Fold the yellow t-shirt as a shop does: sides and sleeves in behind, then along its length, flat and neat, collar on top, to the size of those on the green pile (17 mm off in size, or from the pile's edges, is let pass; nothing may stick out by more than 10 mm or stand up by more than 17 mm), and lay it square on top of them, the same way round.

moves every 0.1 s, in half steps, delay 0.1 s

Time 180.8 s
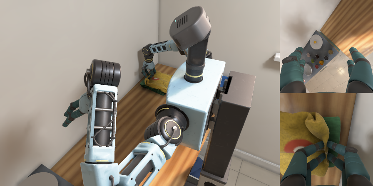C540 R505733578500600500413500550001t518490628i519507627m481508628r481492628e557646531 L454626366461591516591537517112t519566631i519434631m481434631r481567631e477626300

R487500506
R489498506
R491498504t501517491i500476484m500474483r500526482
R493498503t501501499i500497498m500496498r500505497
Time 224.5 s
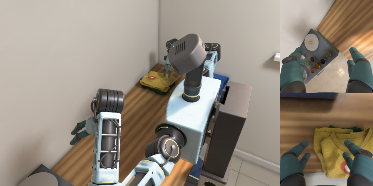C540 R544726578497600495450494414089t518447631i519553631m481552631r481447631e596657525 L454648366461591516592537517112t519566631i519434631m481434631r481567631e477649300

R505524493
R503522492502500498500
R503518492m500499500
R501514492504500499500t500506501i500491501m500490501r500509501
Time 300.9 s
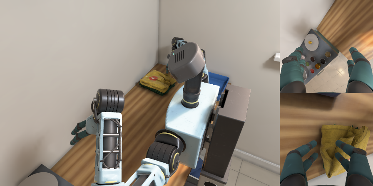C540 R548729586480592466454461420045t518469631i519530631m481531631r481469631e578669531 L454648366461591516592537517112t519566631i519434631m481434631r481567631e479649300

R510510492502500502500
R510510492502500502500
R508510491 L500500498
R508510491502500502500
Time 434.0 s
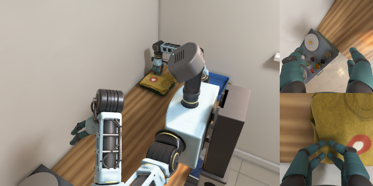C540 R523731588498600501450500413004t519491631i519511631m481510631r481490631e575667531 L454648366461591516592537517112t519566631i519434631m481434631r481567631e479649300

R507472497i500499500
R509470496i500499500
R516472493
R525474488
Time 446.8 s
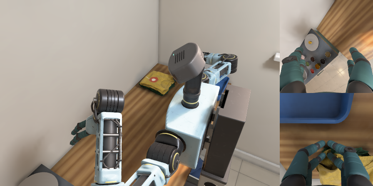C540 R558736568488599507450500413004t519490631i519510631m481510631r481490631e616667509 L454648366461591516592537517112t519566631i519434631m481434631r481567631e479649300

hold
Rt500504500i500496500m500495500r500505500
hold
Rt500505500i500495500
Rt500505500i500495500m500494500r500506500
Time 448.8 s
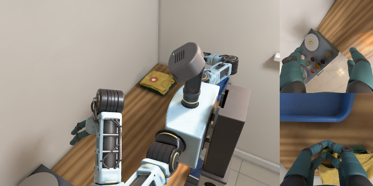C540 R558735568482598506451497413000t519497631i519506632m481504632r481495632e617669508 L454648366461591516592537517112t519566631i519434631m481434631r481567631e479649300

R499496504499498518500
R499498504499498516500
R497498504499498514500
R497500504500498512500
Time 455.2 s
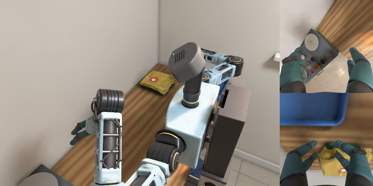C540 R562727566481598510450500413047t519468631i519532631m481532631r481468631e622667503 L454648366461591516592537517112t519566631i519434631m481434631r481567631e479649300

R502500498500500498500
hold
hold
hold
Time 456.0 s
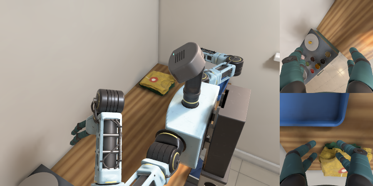C540 R562726567482598509450499413051t519466631i519533631m481533631r481467631e621667503 L454648366461591516592537517112t519566631i519434631m481434631r481567631e479649300

R498484520489498502500
R496484522487498504500t500496500i500504500m500504500r500496500
R493486525487498504500
R491486527485498503500t500497500i500504500m500504500r500496500
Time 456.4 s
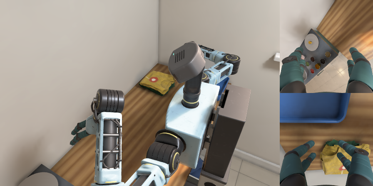C540 R562724570480598502452492413058t519462631i519537631m481537631r481463631e618667507 L454648366461591516592537517112t519566631i519434631m481434631r481567631e479649300

R489490526483498503500
R486494524483496505500t500497500i500504500m500504500r500496500
R479498525483498503500t500497500
R475500524483498503500t500496500i500504500m500504500r500496500
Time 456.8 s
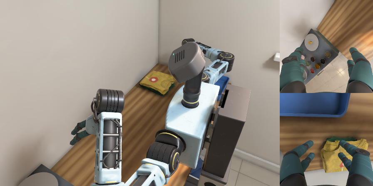C540 R560722575478597491453482413065t519459631i519541631m481541631r481459631e612667513 L454648366461591516592537517112t519566631i519434631m481434631r481567631e479649300

R473502526482498501500
R471504525482498501500t500496500i500504500m500504500r500496500
R471506523482498501500
R472506521484498501500t500496500i500504500m500504500r500496500
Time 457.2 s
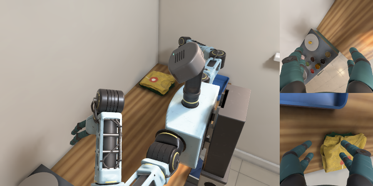C540 R555723579477595480455471416073t519455631i519544631m481544631r481456631e603667521 L454648366461591516592537517112t519566631i519434631m481434631r481567631e479649300

R474508518486498501500
R477508514487500502500t500497500i500504500m500504500r500496500
R480512511490500500500
R481514507t500497500i500504500m500504500r500496500
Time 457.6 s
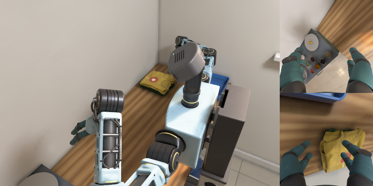C540 R551725582476593471456463418080t519452631i519548632m481548631r481452631e592666527 L454648366461591516592537517112t519566631i519434631m481434631r481567631e479649300

R483516503494500499500t500497500
R486516501t500496500i500504500m500504500r500496500
R488514500496500499500
R492512501496500499500
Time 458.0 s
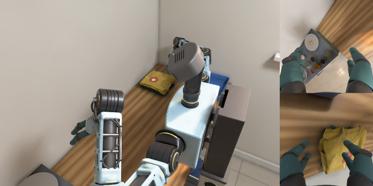C540 R548727583477592467456460420087t519448631i519551632m481551631r481449632e586667529 L454648366461591516592537517112t519566631i519434631m481434631r481567631e479649300

R494506499
hold
hold
hold
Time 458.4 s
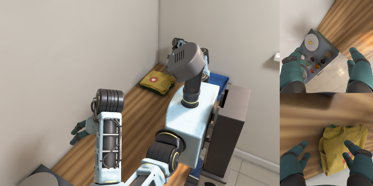C540 R546729583477591466456459420089t519447631i519553632m481553631r481447632e582668530 L454648366461591516592537517112t519566631i519434631m481434631r481567631e479649300

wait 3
R503498496
hold
hold
R500498498
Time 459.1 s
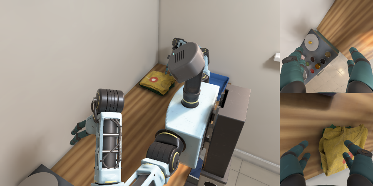C540 R547729583477591466455459420089t519447631i519553632m481553631r481447632e583668530 L454648366461591516592537517112t519566631i519434631m481434631r481567631e479649300

hold
hold
R500500498
R499502496
R497504493
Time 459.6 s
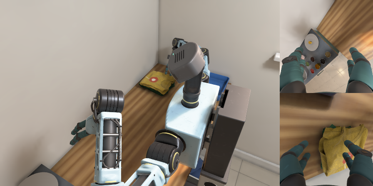C540 R547729583477591466455459420089t519447631i519553632m481553631r481447632e583668530 L454648366461591516592537517112t519566631i519434631m481434631r481567631e479649300

R495504493
R493504493
R493504493
R494506491
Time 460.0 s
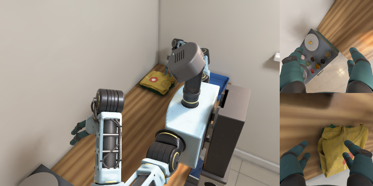C540 R546730582477591466456459420089t519447631i519553632m481553631r481447632e583668530 L454648366461591516592537517112t519566631i519434631m481434631r481567631e479649300

R494504491
R494504489
R494502489
R494502489
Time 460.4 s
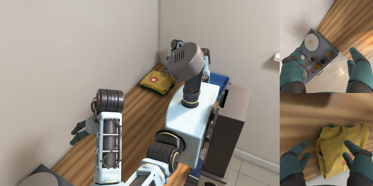C540 R544731581477591466455459420089t519447631i519553632m481553631r481447632e584668529 L454648366461591516592537517112t519566631i519434631m481434631r481567631e479649300

R494500489
R492500488
R492498488
R492498486
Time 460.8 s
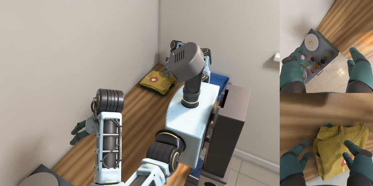C540 R543732579477591466455459420089t519447631i519553632m481553631r481447632e586668529 L454648366461591516592537517112t519566631i519434631m481434631r481567631e479649300

R494498487502500502500
R495498485
R493496484
R492496486
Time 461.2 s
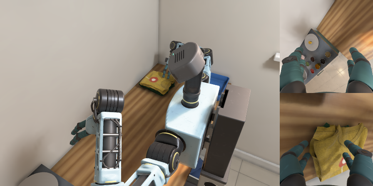C540 R542732577477591467456459420089t519447631i519553632m481553631r481447632e588667528 L454648366461591516592537517112t519566631i519434631m481434631r481567631e479649300

R492496486
R494496487
R494494487
R494492489
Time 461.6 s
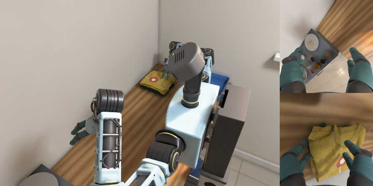C540 R540731575477591467456459420089t519447631i519553632m481553631r481447632e589667528 L454648366461591516592536517112t519566631i519434631m481434631r481567631e479649300

R494492489
R494492489
R494492487
R494494487
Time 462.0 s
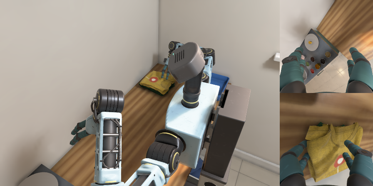C540 R539730574477591467456459420089t519447631i519553632m481553631r481447632e591667527 L454648366461591516592537517112t519566631i519434631m481434631r481567631e479649300

R494494487
R494496489
R494496489
R494496489
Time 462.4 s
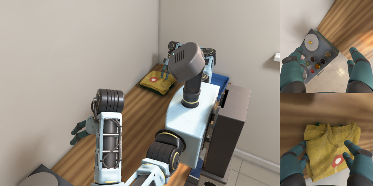C540 R538729572477591467456460420089t519447631i519553632m481553631r481447631e592667527 L454648366461591516592537517112t519566631i519434631m481434631r481567631e479649300

R494496489
R494498489
R496498489
R497498491
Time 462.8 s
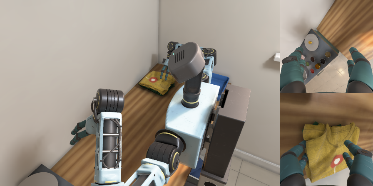C540 R537729570477591467456460420090t519447631i519553632m481553631r481446631e592667527 L454648366461591516592537517112t519566631i519434631m481434631r481567631e479649300

Rr500502499
hold
hold
Rr500502500
hold
Rr500501501
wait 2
R502498500
R503498505
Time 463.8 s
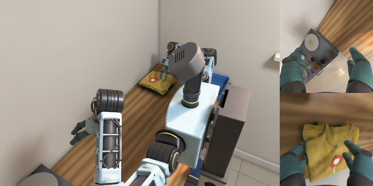C540 R536729570477591467456459420090t519447631i519553632m481553631r481447631e593667526 L454648366461591516592537517112t519566631i519434631m481434631r481567631e479649300

R506498509
R508498512
R512498514500500498500
R513496517r500499500
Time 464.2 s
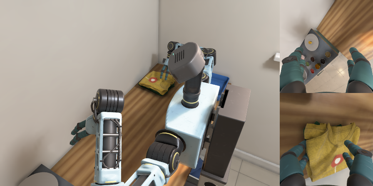C540 R537729571476591467456459420090t519447631i519553632m481553631r481448631e592667527 L454648366461591516592537517112t519566631i519434631m481434631r481567631e479649300

R513496521
R512496523500500500500
R510496522
R510496524
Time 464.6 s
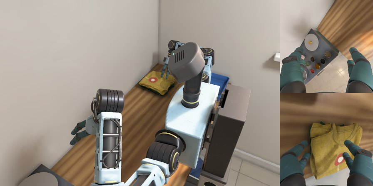C540 R539729575477591466456459420090t519447631i519553632m481553631r481447631e589667528 L454648366461591516592537517112t519566631i519434631m481434631r481567631e479649300

R508496524
R508496524
R506498523
R502498523
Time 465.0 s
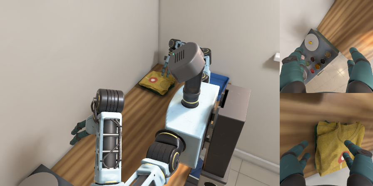C540 R540728579477591466456459420090t519447631i519553632m481553631r481447631e585667529 L454648366461591516592537517112t519566631i519434631m481434631r481567631e479649300

R500498520
R499496518
R497496516
R498496512
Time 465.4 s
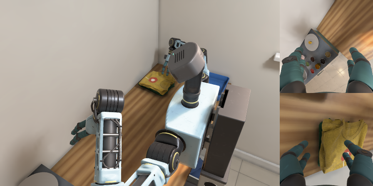C540 R540728583477591466456459420090t519447631i519553632m481553631r481447631e580668531 L454648366461591516592537517112t519566631i519434631m481434631r481567631e479649300

hold
hold
R502498500
hold
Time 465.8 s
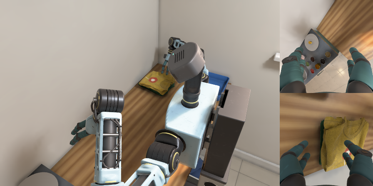C540 R540728585477591466456459420090t519447631i519553632m481553631r481447631e576668531 L454648366461591516592537517112t519566631i519434631m481434631r481567631e479649300

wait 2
R500498498
R496500497
R492500499
R488502500502500500500
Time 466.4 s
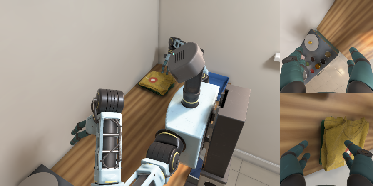C540 R540728585477591466456459420090t519447631i519553632m481553631r481447631e576668531 L454648366461591516592537517112t519566631i519434631m481434631r481567631e479649300

R486500501
R486500499504500501500
R486500499
R488502500
